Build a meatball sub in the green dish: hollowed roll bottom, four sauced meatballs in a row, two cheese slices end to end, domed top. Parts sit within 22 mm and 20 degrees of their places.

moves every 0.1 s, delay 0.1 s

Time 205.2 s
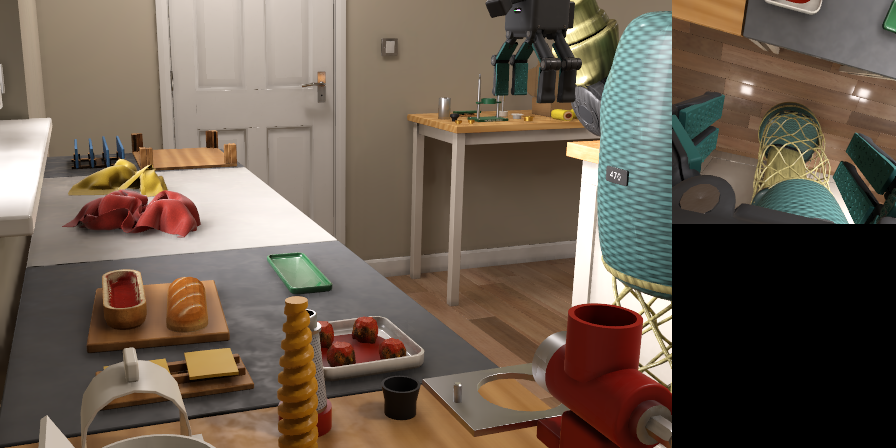C515 R569529520501600500472500596112e577428632

hold
B502500505
B506500517
B511500533
R499501497 B517501548
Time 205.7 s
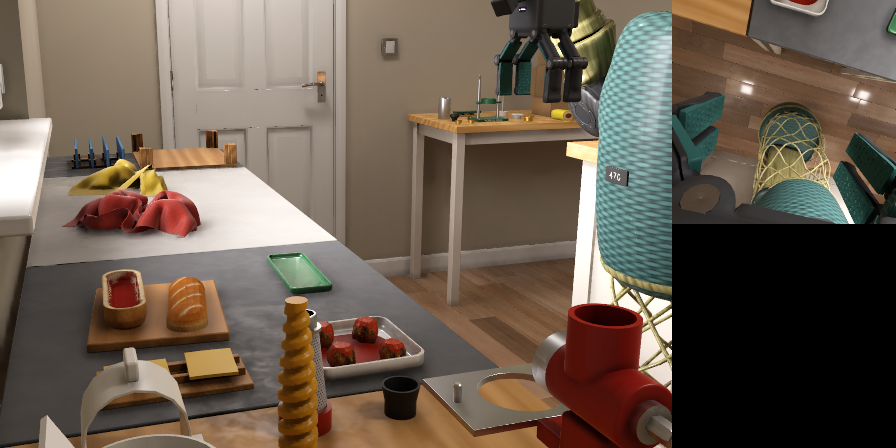C515 R571529514501600500467500594112e573427626

R500501497 B521501559
B523501565
B523502567
B523502566
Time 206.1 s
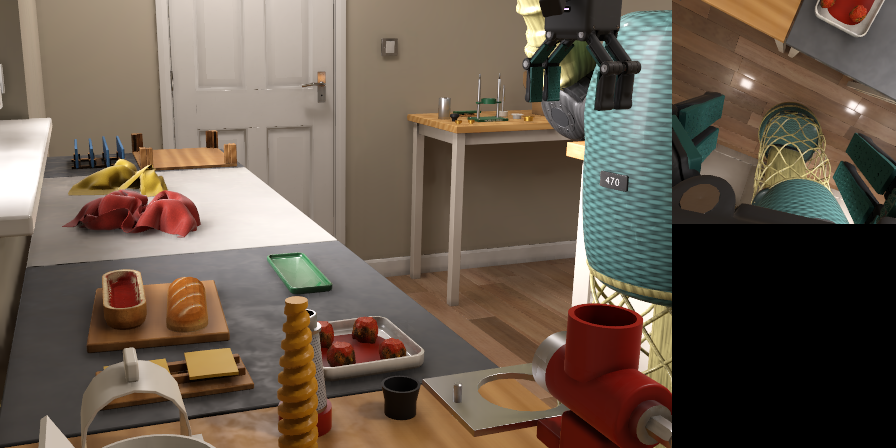C515 R582529492501600500450500586112e562428602

B521501557
B517501546
B512501533
B506500517
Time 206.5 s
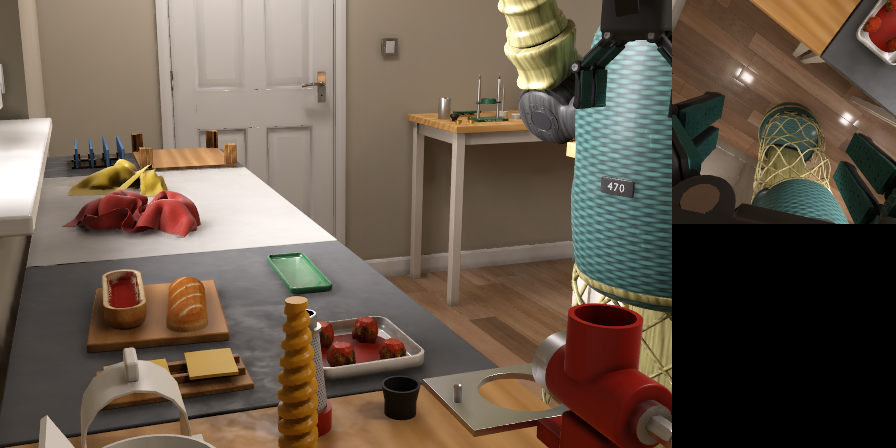C515 R592529477501600501438500578112e557428584

R500499502
hold
hold
hold
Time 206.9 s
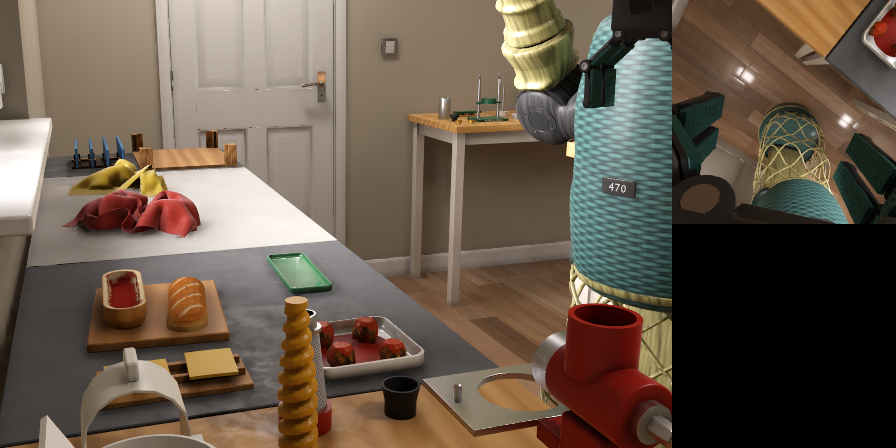C515 R592529477501600500437500578112e556427583

hold
hold
hold
hold
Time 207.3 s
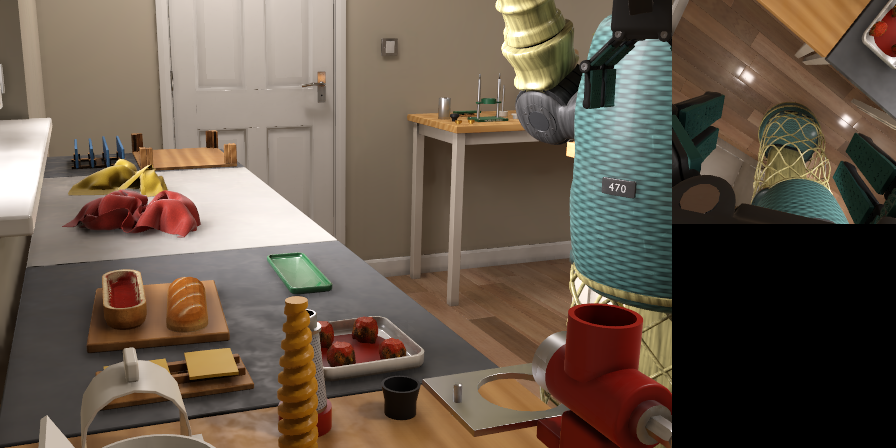C515 R592529477501600500437500578112e556427583

R481505505500499500460
R461510511500497500460
R450513515500495500460e467511517
R448514515500493500473e464514518
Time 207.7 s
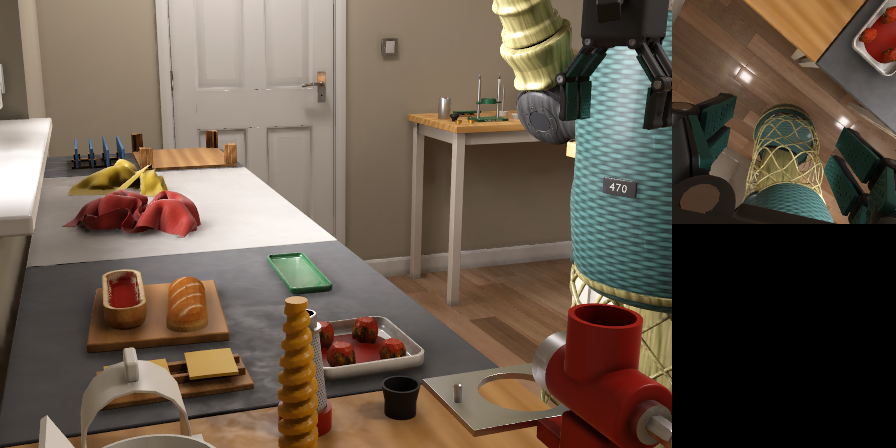C515 R578532480501600500434500575078e547430588

R449514514500491500500e465515518
R451513514500489501500e467516519
R450513515501489501500e468517519
R449513515501489500500e469518519
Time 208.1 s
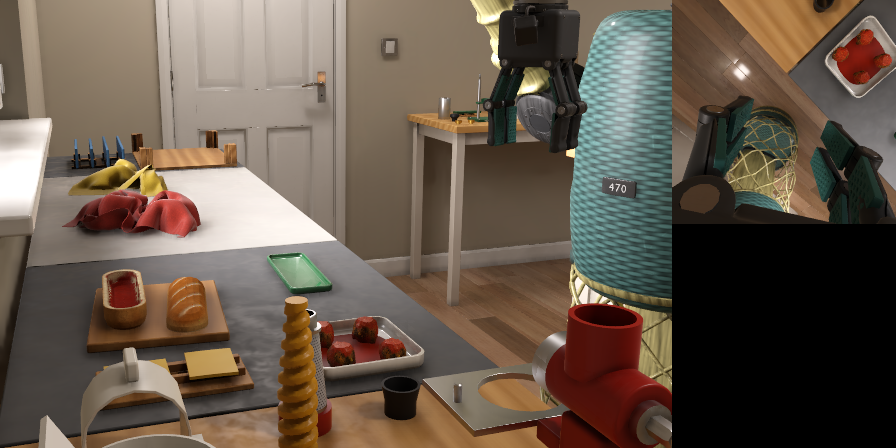C515 R556538486501600500423500564070e532438596

R450513514500489500500e470518519
R451513514500489501500e471519519
R450513514500489501500e474520519
R450513514500489501500e475521519
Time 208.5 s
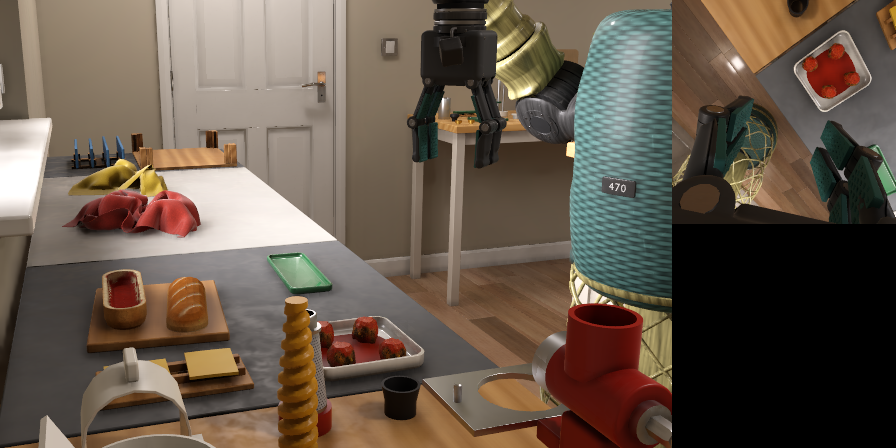C515 R534544492501600500413501550070e518446605

R450513514500489501500e476521519
R450513514500489501500e477521518
R450513514500489501500e479521517
R450513514500489501500e481521516
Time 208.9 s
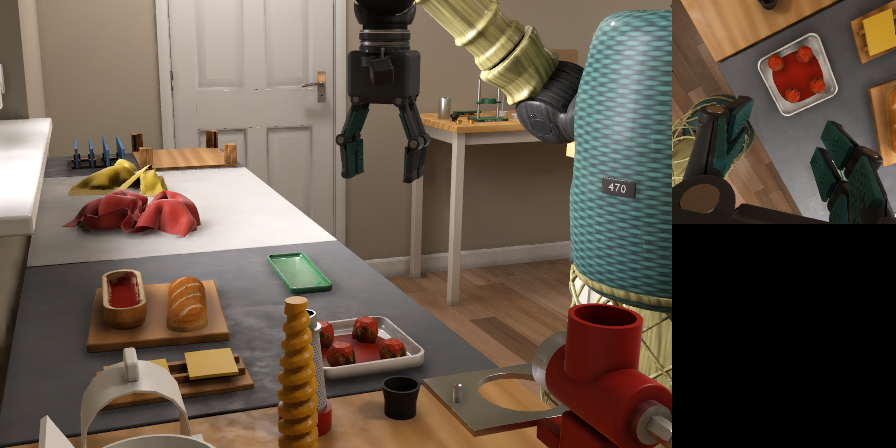C515 R512550498501600500406501534070e508456613

R450513514501489500500e482521515
R450513514501489500500e483521514
R451513514500489501500e484521514
R451513514500489501500e485521513
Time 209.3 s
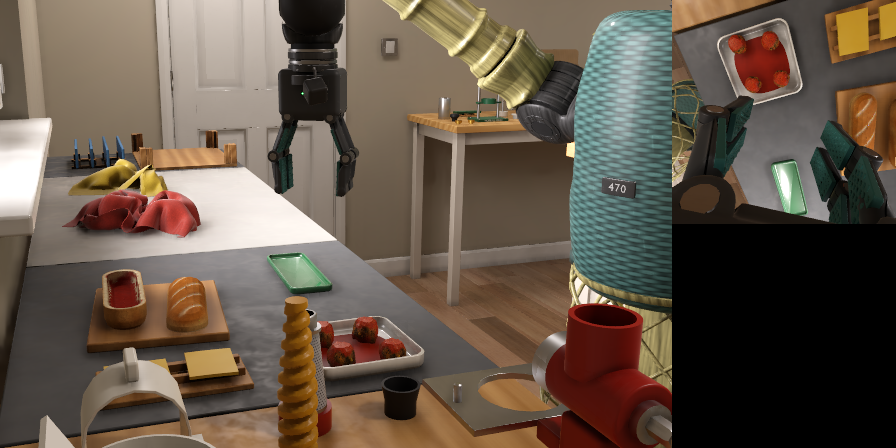C515 R489556504501600500402501518070e500466620

R450513514500489501500e486521511
R450513514500489501500e487520510
R450513514500489501500e488520508
R450513514500489501500e489520506
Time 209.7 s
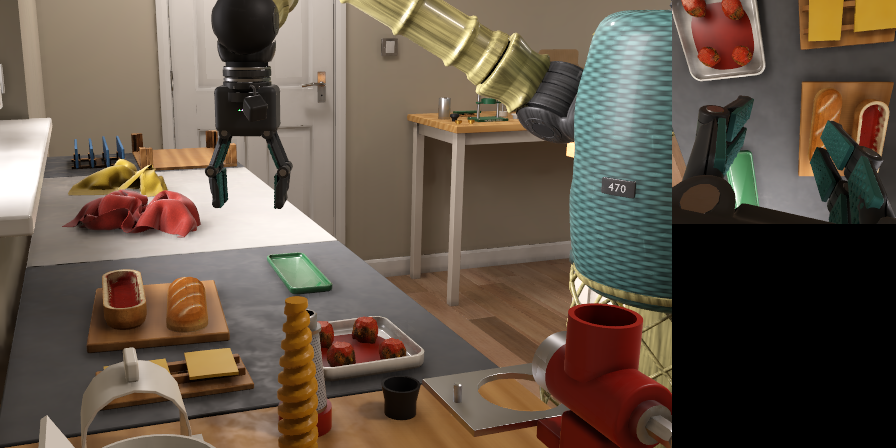C515 R467562510500600500400500501070e494475624

R451514514500489500500e489521504
R451515513500489500500e489521502
R451517513500489501500e490521501
R452519513500490501500e490522499
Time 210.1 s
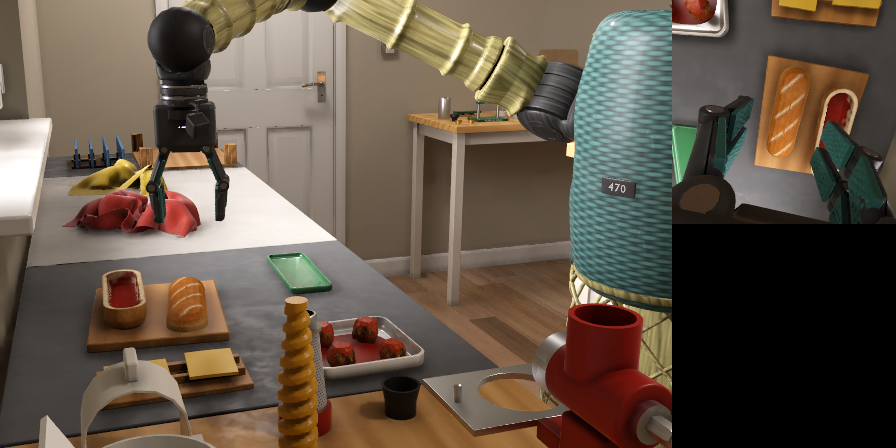C515 R445569516501600500401501483070e489485625

R455524512500491501500e490524497
R459529511500492501500
R468536508500494501500
R478537505500496501500
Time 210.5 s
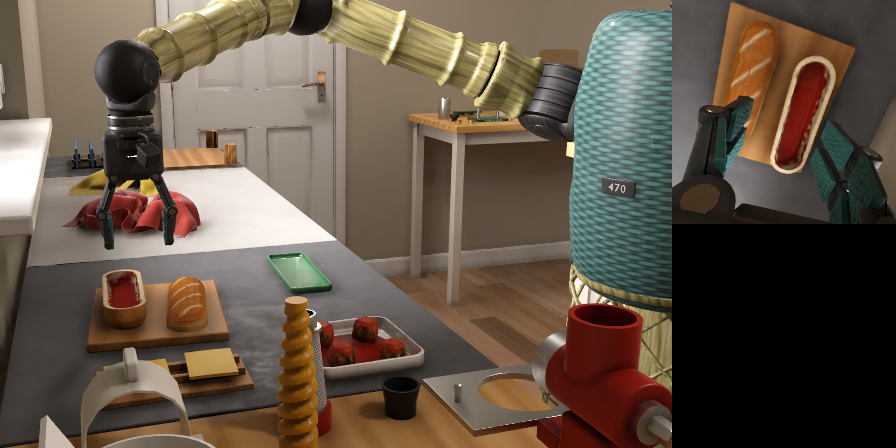C515 R427581521501600500404501472070e485495622

R489524502
hold
R502499499
hold
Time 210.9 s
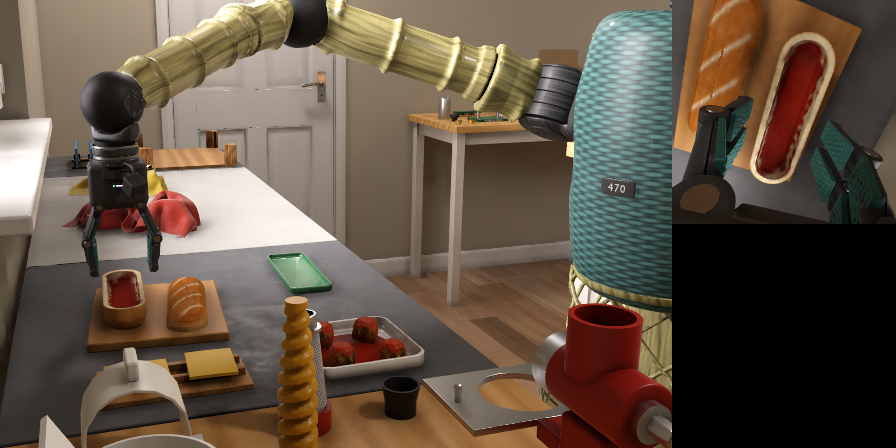C515 R424588521500600500405500470070e484498621

hold
hold
R499517498e497511498
R497533497e494520494
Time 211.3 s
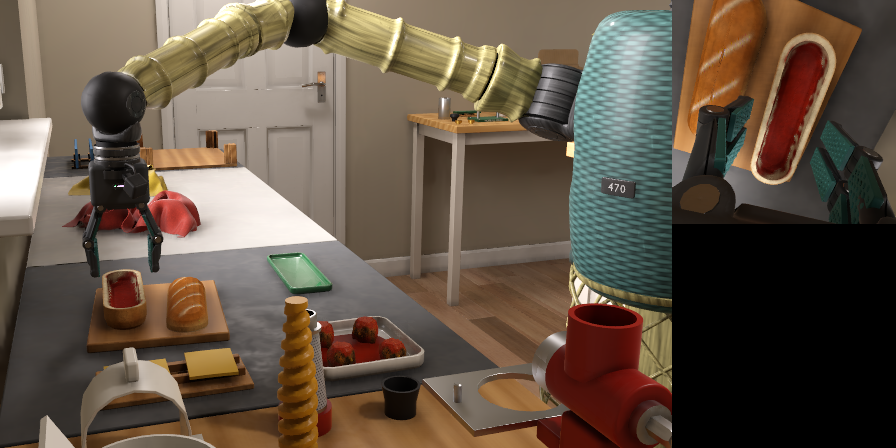C515 R424590521500600500405500470070e483500621

R497535497
R499524499
R502511500
R502502500
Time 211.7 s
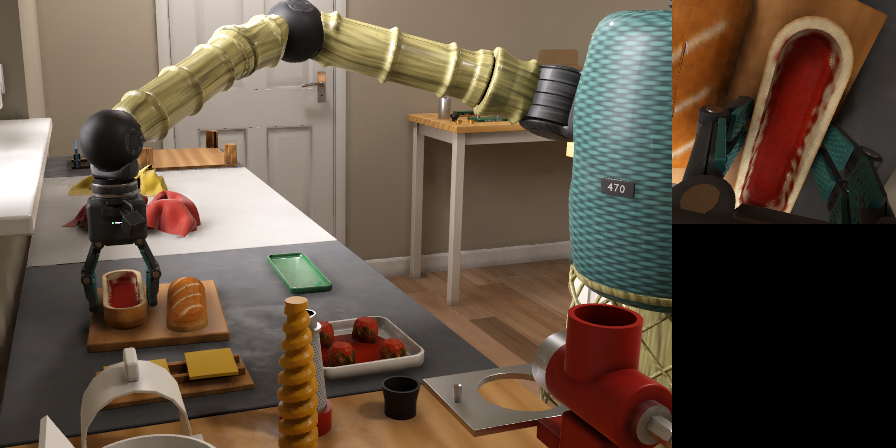C515 R423602521500600500404500470070e482505619

hold
hold
R500500500500500500476
hold
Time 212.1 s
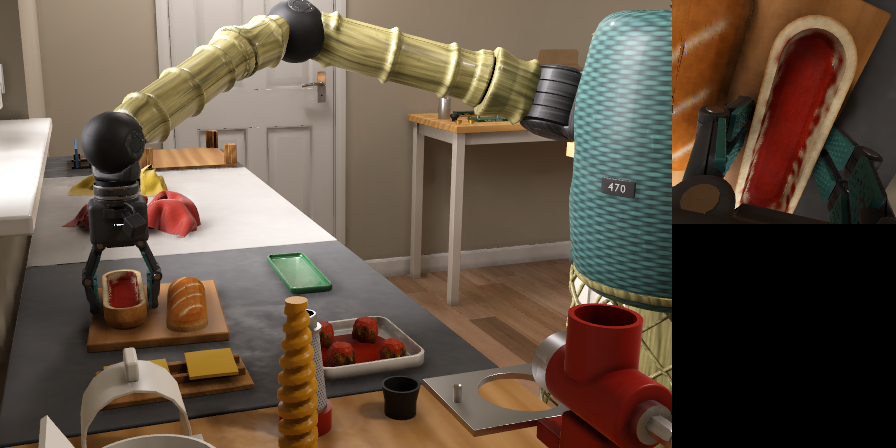C515 R423602521500600500404500470067e482505619

hold
hold
hold
R501500500500500500497
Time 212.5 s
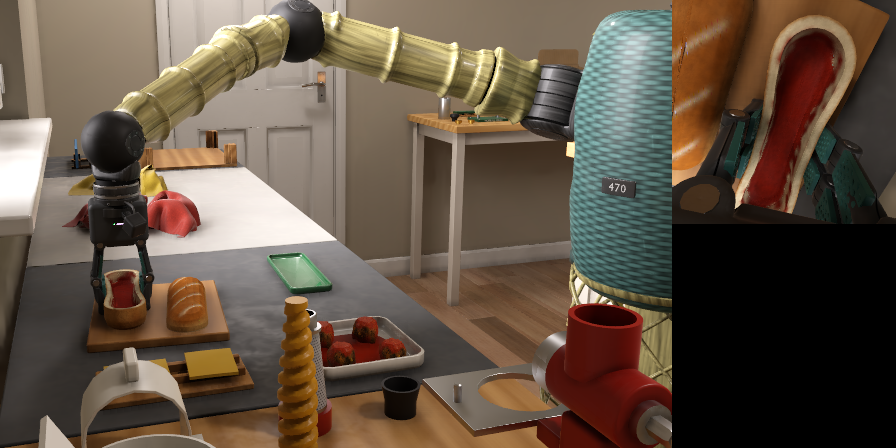C515 R423602521500600500404500470047e482505619

R501498500
R500488500
R501477500
R506466504
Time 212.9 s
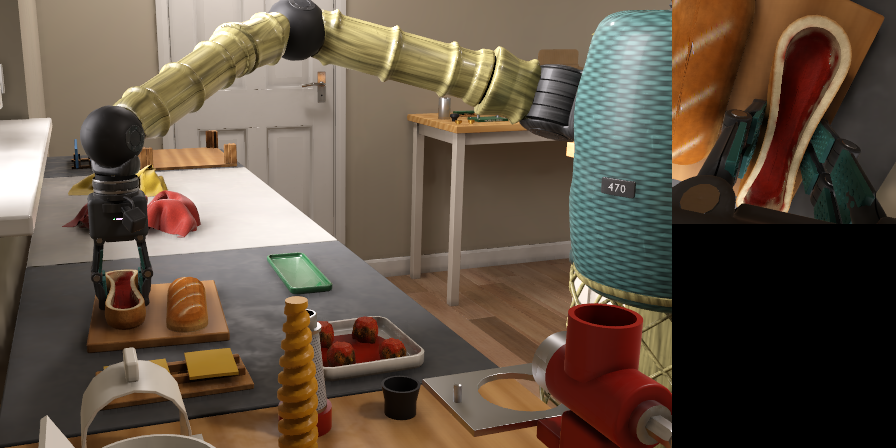C515 R423597521500600500404500470045e482503619

R510463507e506482518
R508475506
R503492502
hold
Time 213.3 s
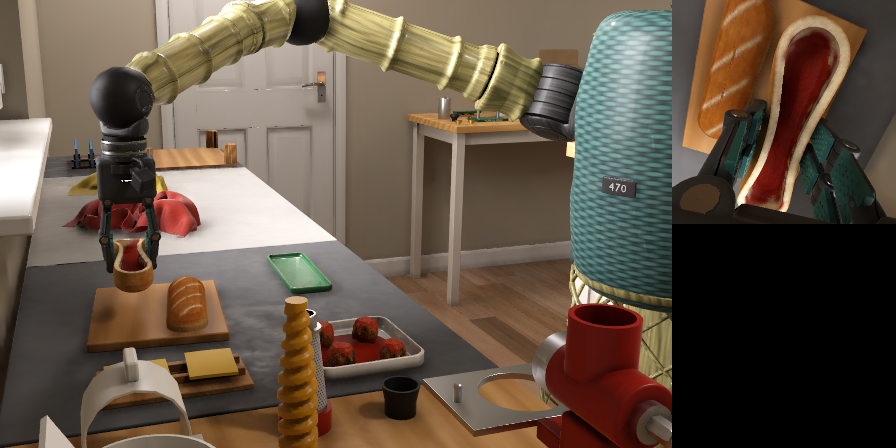C515 R426587523500600500405500470045e484498624

hold
hold
hold
R501499499
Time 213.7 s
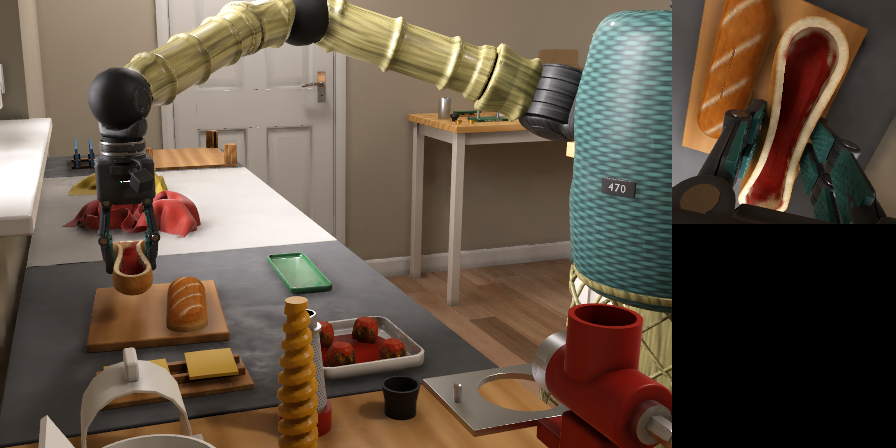C515 R426587523500600500405500470045e484498624

R501498499
hold
hold
hold
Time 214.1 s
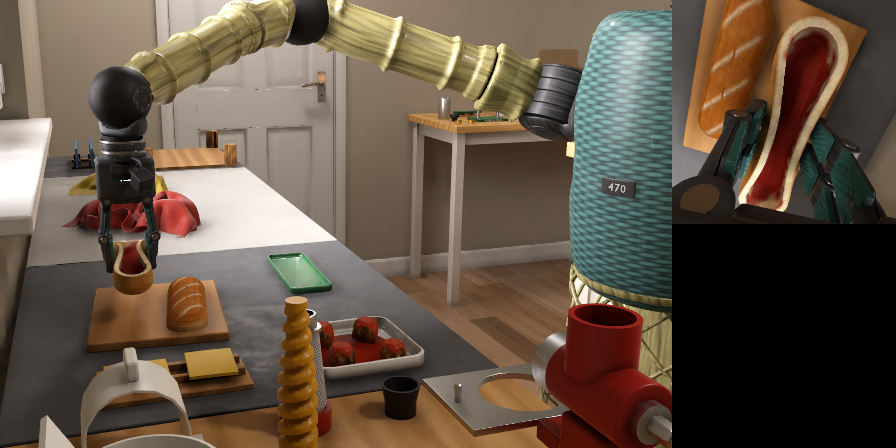C515 R426586523500600500405500470045e484498624

hold
R517497514
R534494527e506488541
R541493534e507490549
R542496535e509490548
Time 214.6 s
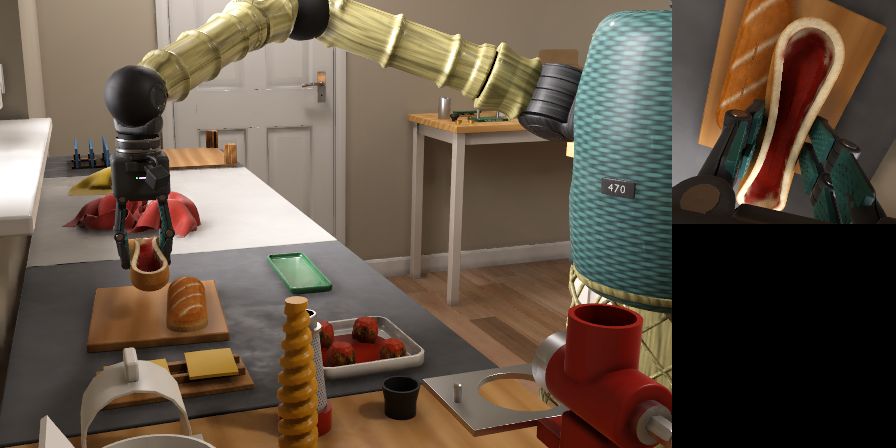C515 R435585531500600500404500470045e486494638

R542499533e510493546
R543500533e510497545
R543499535e511499545
R542499535e512501544
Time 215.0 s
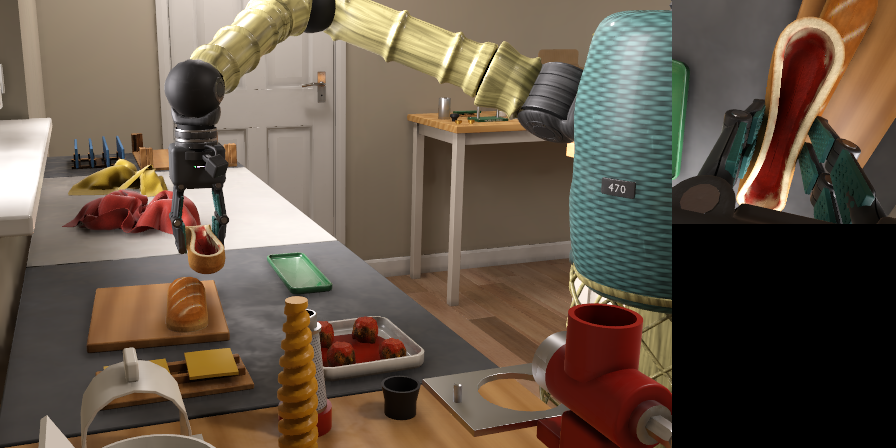C515 R453584546499600500404499470045e490492658

R542500534e513504543
R540500531e513505541
R525499519e508504525
R509500506
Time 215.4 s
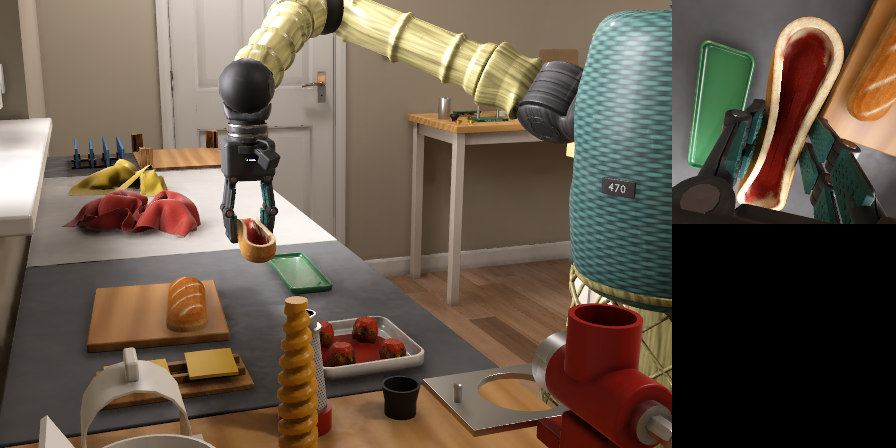C515 R469584560499600500405499470045e495494674

hold
R500500499
hold
hold
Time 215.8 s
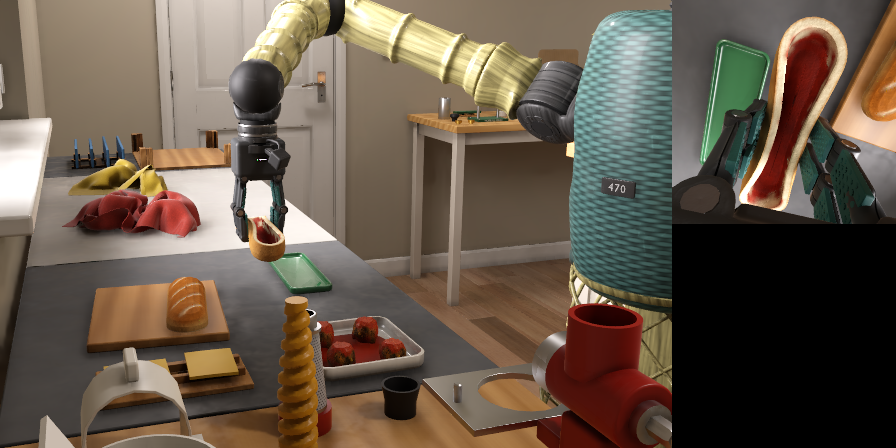C515 R470584561500600500405500470045e495494674

hold
R515501512
R529504525
R534512529e510519535
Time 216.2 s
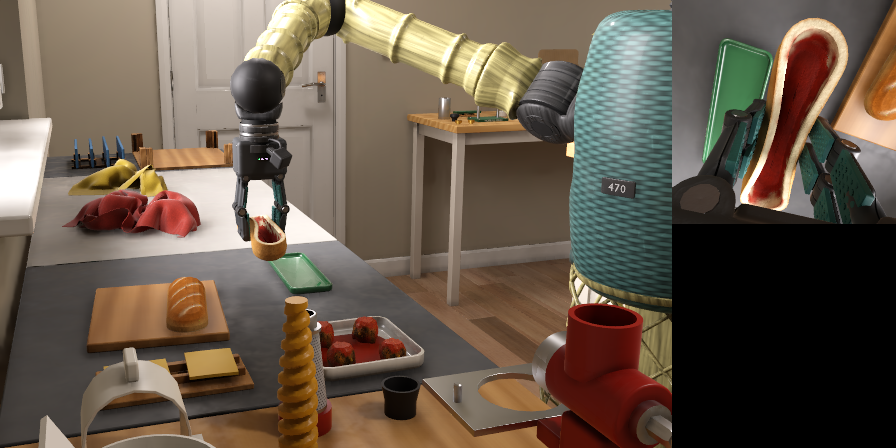C515 R474585564500600501404501470045e497495680

R530523525e507522529
R518532515
R509533507
R504526502
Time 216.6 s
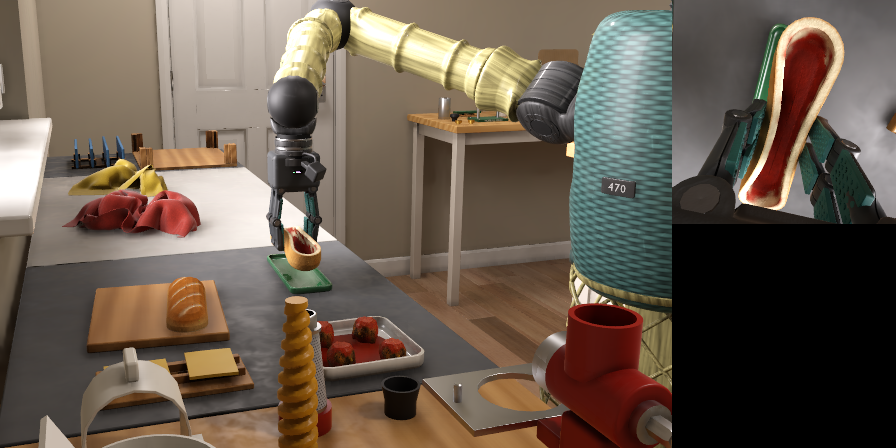C515 R484596573500600500405500470045e498503687

R501516500
R500508500
hold
hold
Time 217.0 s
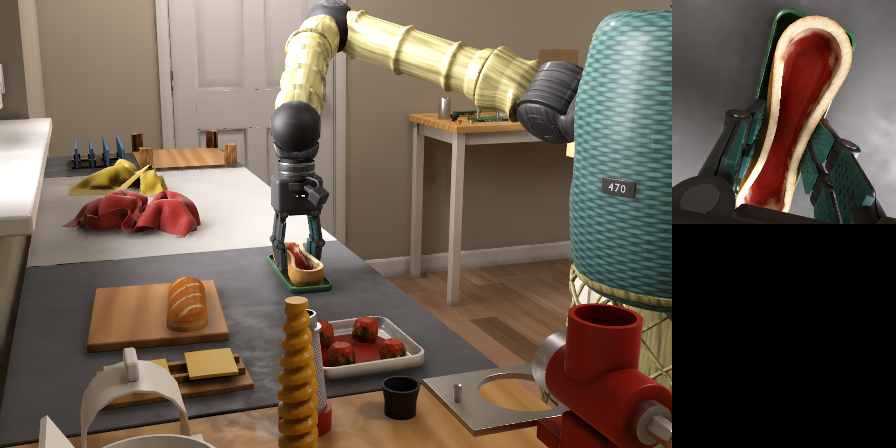C515 R485602574500600500404500470045e497503686

hold
hold
hold
R500500499
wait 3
R500500499500500500523
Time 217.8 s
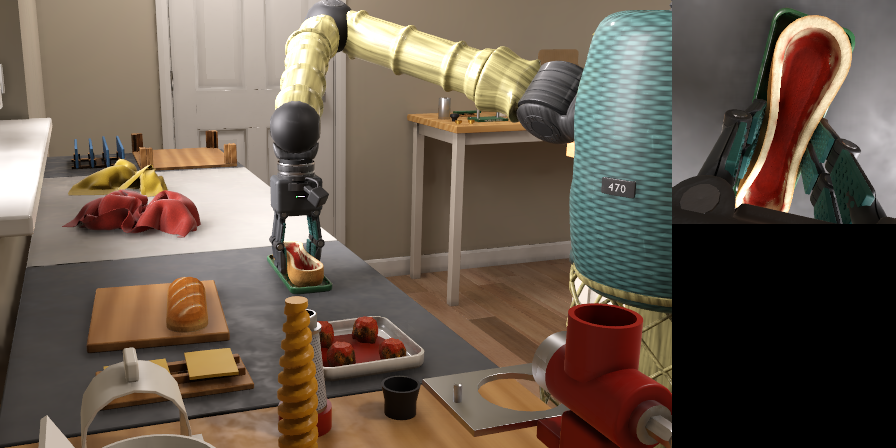C515 R484602574500600500404500470045e497503686

hold
hold
hold
hold
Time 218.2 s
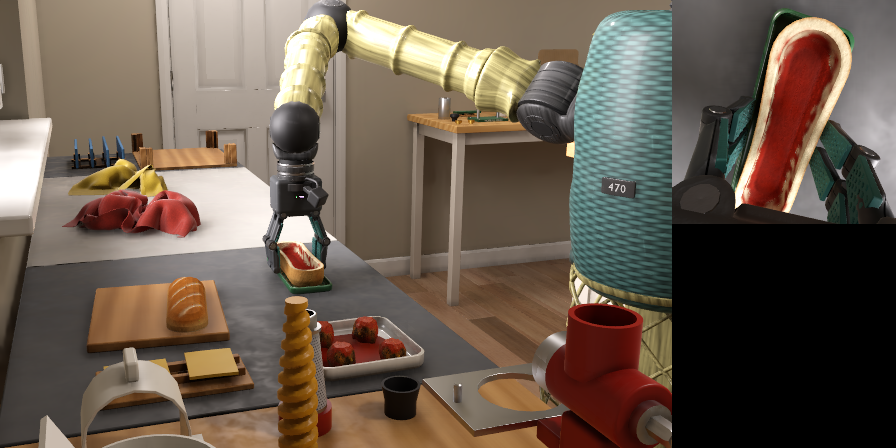C515 R484602574500600500404500470068e497503686

hold
R501489499
R502470496e505493506
R506461485e502485495
R512466470500500500500e495477474
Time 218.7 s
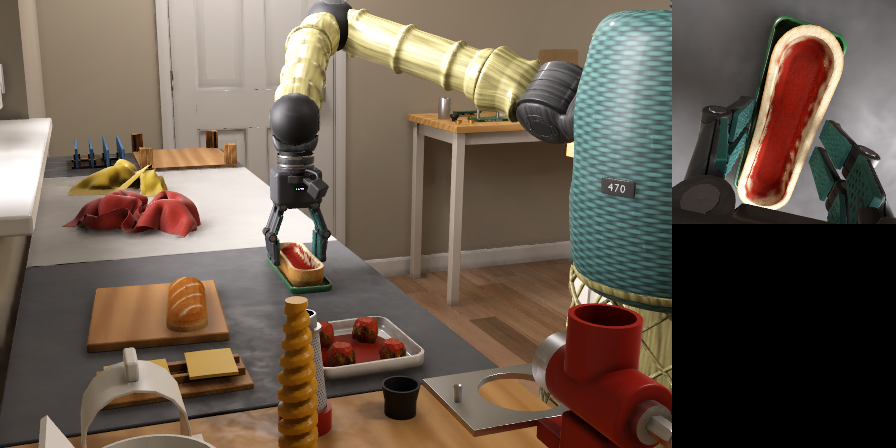C515 R485594572500600500404500470068e498500686

R515478456e490471458
R517489451e488472449
R518496450e489476446
R519499449e490481444
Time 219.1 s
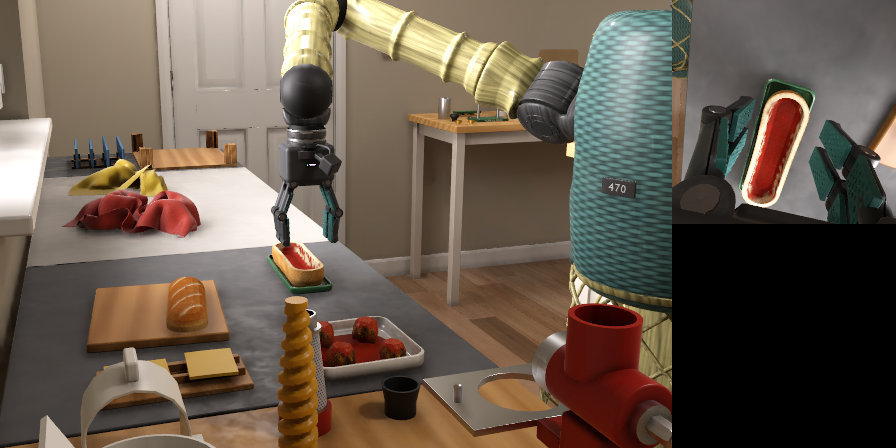C515 R492586554500600501405500470068e494488664

R518500449e491485445
R518500449e493487446
R518500449e496489446
R518500449e498492446
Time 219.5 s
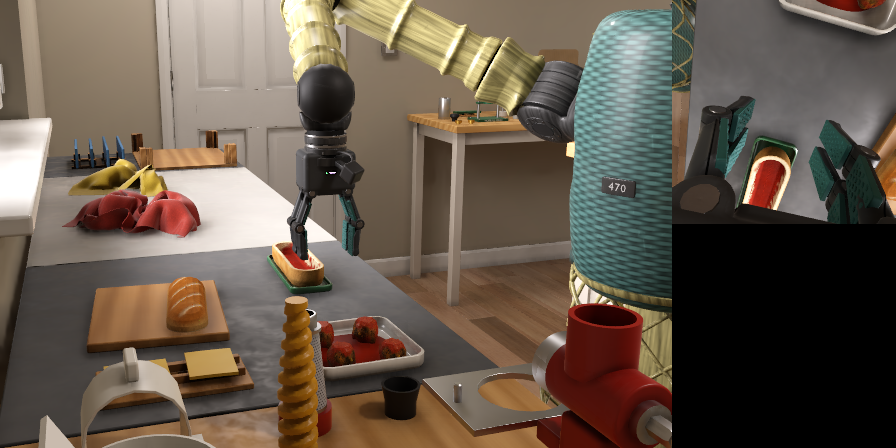C515 R500586532500600501404501470068e491482640

R517501449e500493447
R518501450e501496447
R518503451e502499449
R517507453e503501451
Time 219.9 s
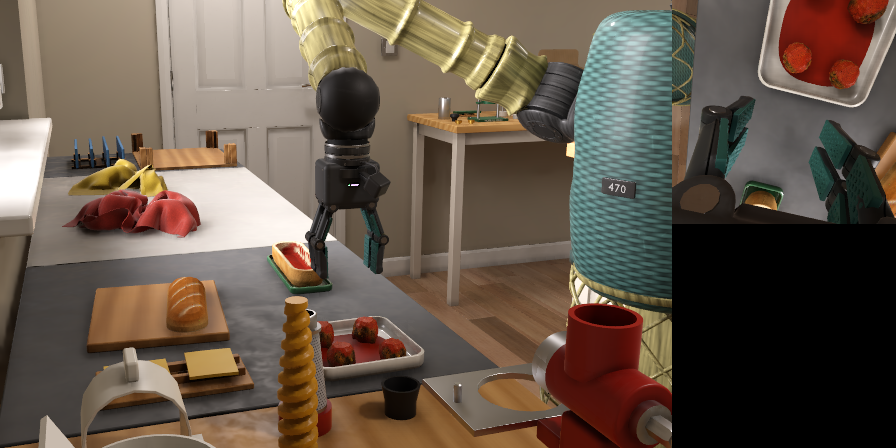C515 R508586510500600501404501470068e492479616

R512508464e503503463
R505505483499500501500e501502484
hold
hold
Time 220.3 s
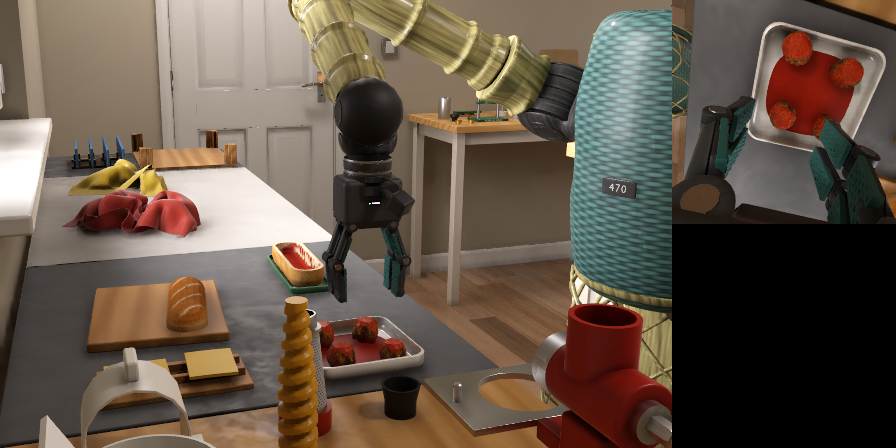C515 R512589498500600501404500470068e493480606

hold
hold
R501515500500500500477
R501529501
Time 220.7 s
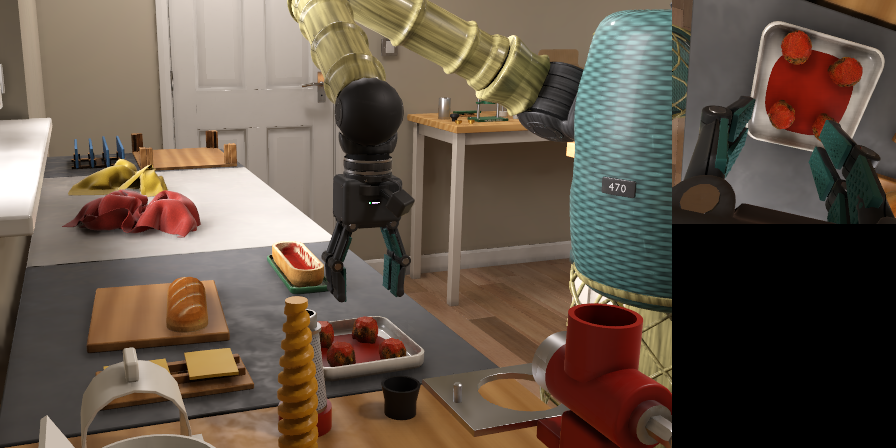C515 R512589498500600500405500470067e493481605

R500529501e496512492
R500519500e496511496
R501509501
hold
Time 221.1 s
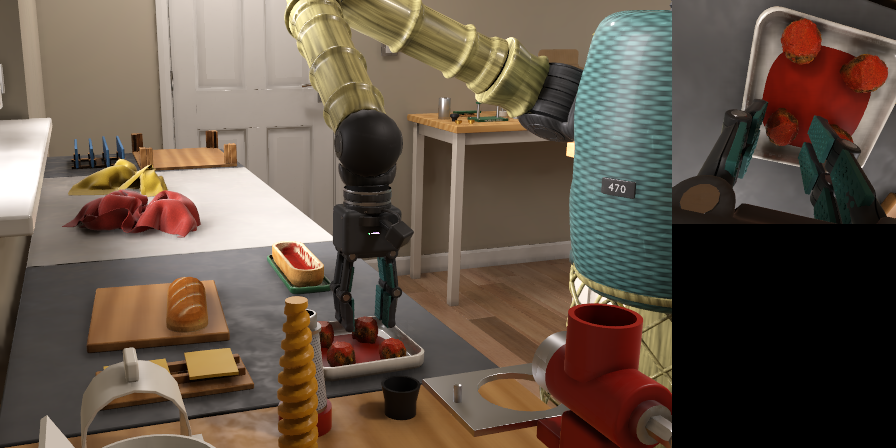C515 R512600499500600500404500470045e491485603

hold
R500500499500500500481
R500500500
hold
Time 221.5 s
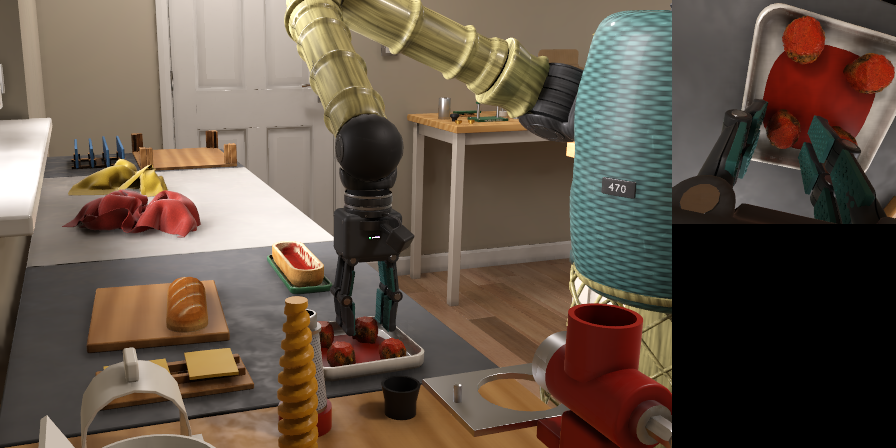C515 R512600498500600500404500470042e491485603

hold
R500498500
R500490500
R500480501
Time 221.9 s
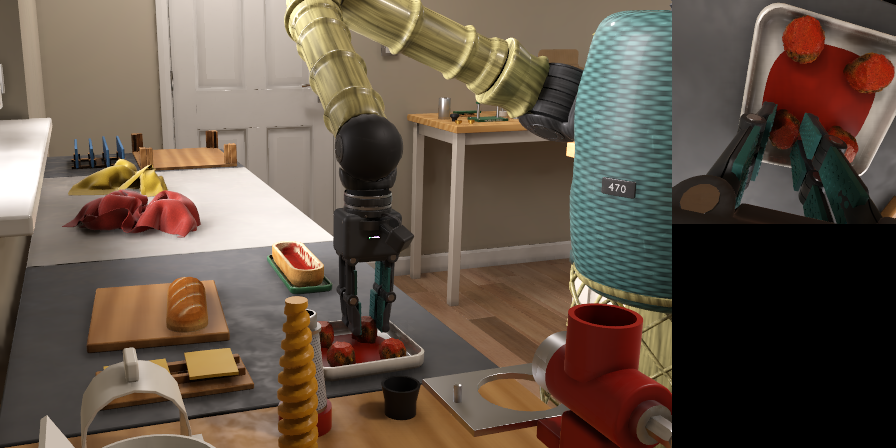C515 R512600499500600500404500470027e491484603

R499472506
R497471511e502489520
R497481508
R499494503
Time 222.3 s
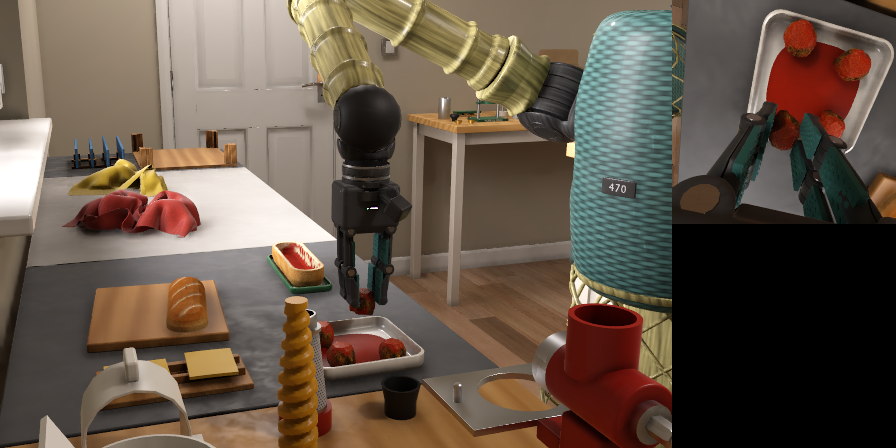C515 R511588502500600500404500470027e492480610

hold
hold
hold
R493496519
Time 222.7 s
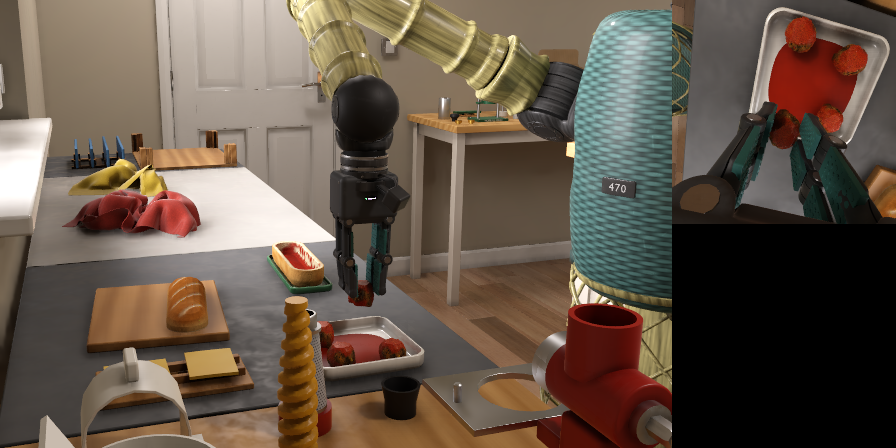C515 R511588502500600500405500470027e493480610

R486494538e497500542
R483494548e496503552
R483497549e498505552
R483499547e499507553
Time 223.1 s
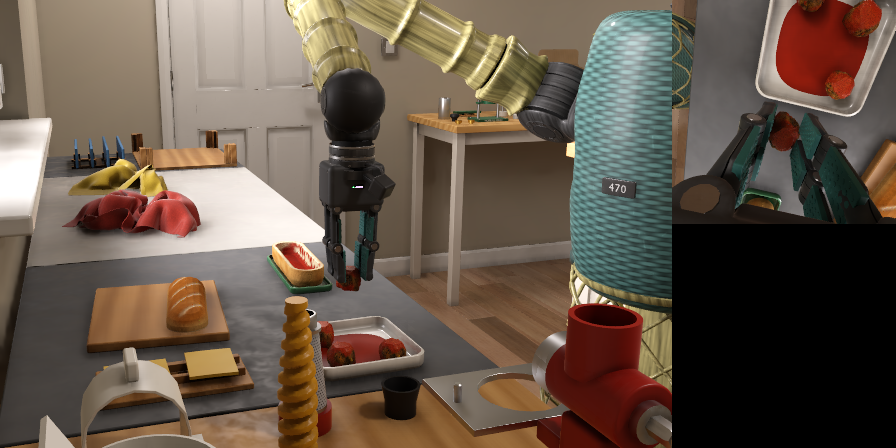C515 R505586518500600499404500470027e491480631

R483500547e501508551
R482500548e503509551
R482500548e505512552
R483502548e507514552
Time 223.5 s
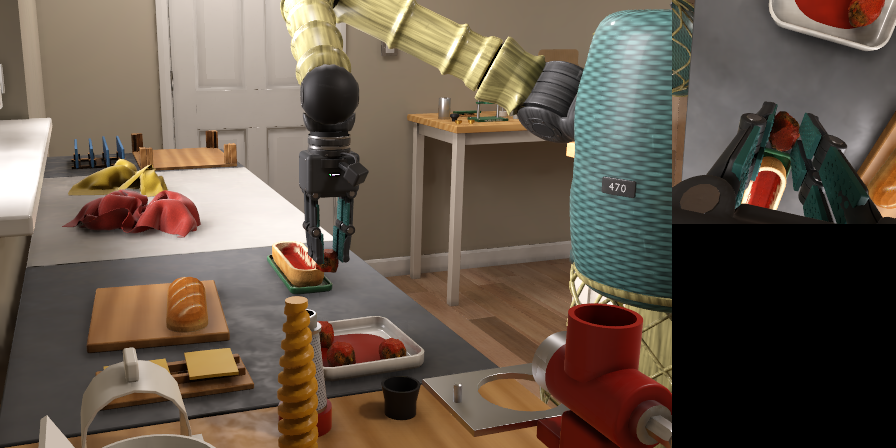C515 R497586538500600499405500470027e492485654

R483505546e507517548
R487514538e505518537
R490522527e502518524
R494521514
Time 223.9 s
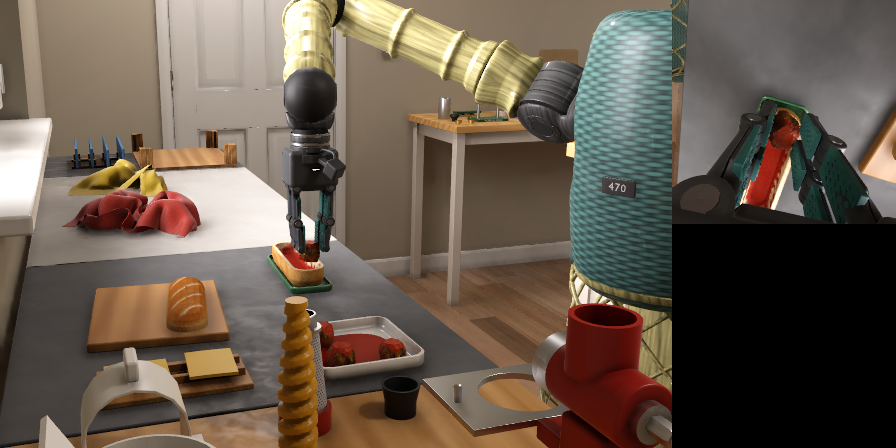C515 R490590557500600499405500470027e494493671

R498515504
R501508500
hold
hold
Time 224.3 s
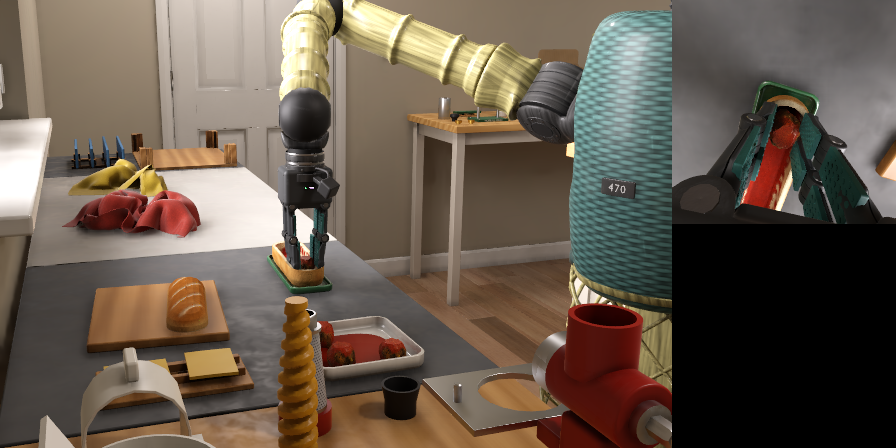C515 R489596559500600500405500470027e494494671

hold
R500499499500500500518
hold
hold
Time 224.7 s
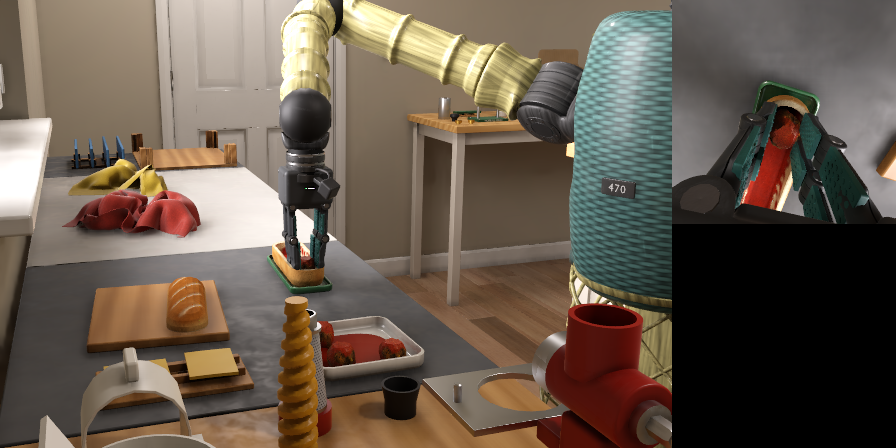C515 R489596559500600500405500470035e494494671

R501500500
R501492495
R502477488
R504472476e499484480
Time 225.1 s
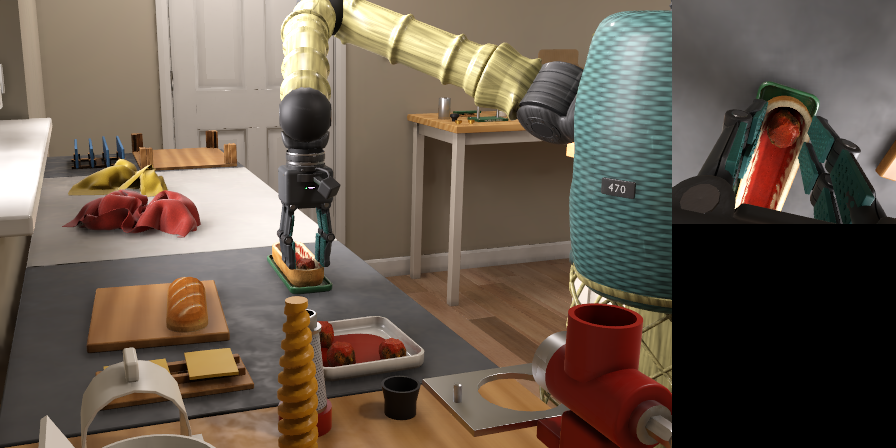C515 R489593557500600500405500470045e494492670

R506479463e495483465
R506489454e493482453
R506495451e493486449
R506498451e493491449
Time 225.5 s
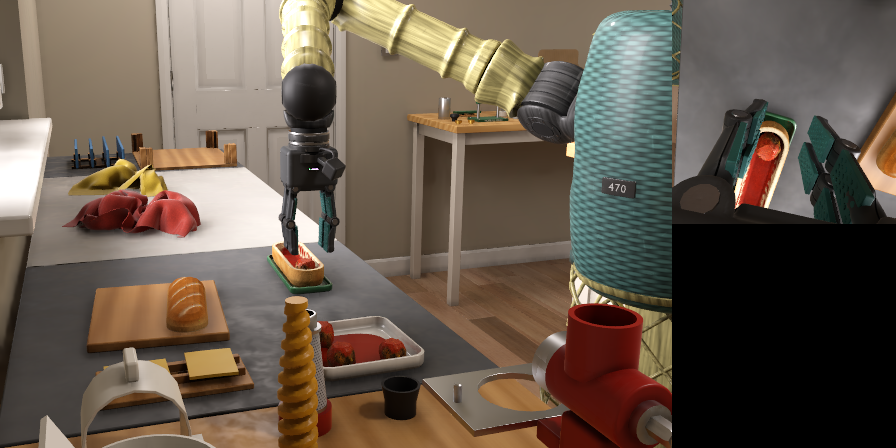C515 R492586541500600500405500470045e492484651

R506500452e495493450
R506500452e497494451
R507500452e498497453
R506500452e500499452
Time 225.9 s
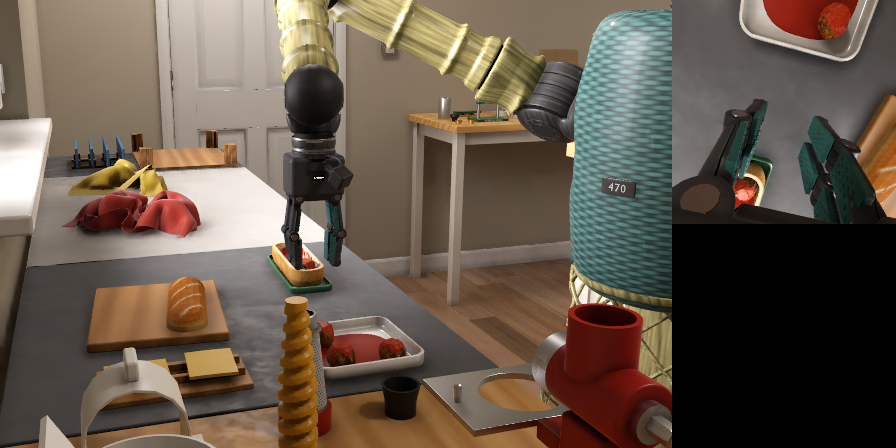C515 R494585520500600501405500470045e490482629

R506503452e501500452
R506507454e501504454
R505515460e500508458
R503515472e500508470
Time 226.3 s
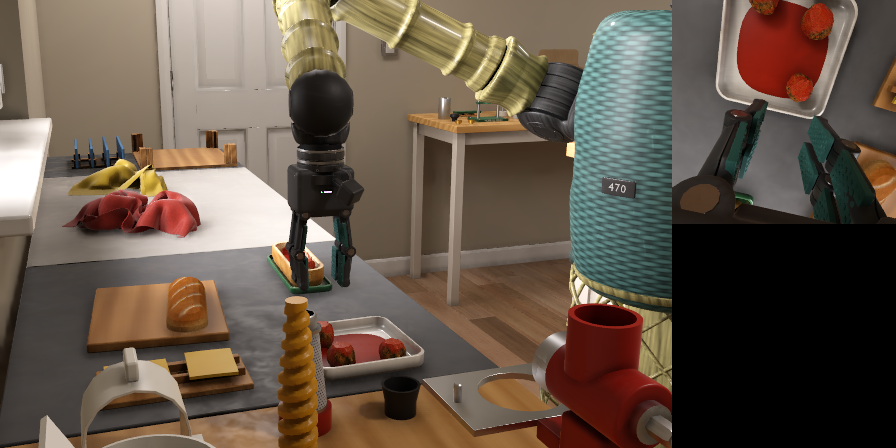C515 R497588500500600501405500470045e491483608

R501507488e500505487
R501501498
hold
hold
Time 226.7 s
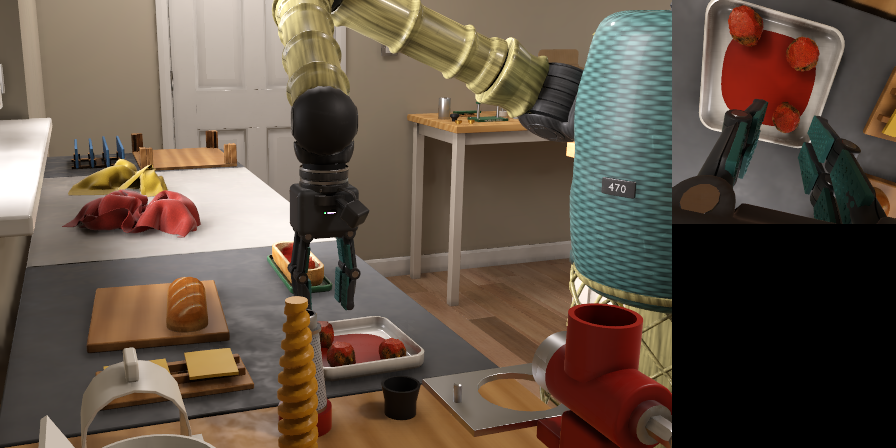C515 R498591494500600500405500470045e491485605

R499512500
R499522500
R499522500
R500515500
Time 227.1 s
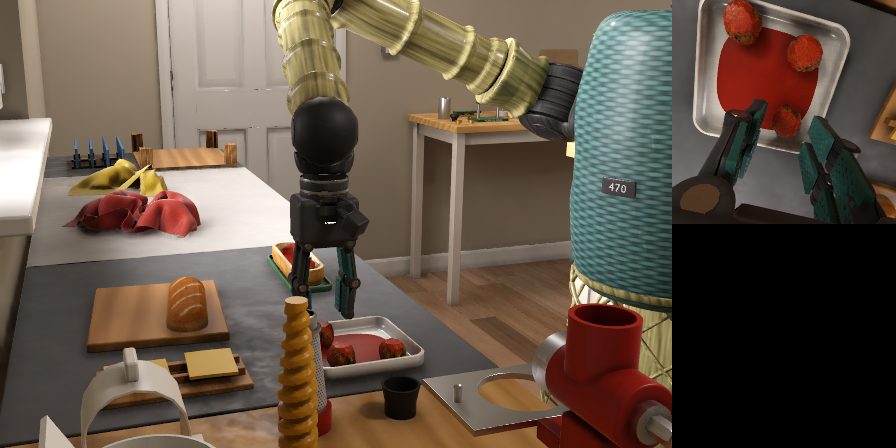C515 R498597494500600500405500470045e490487602

R501507501e498505499
Re498504501
R500500500
hold
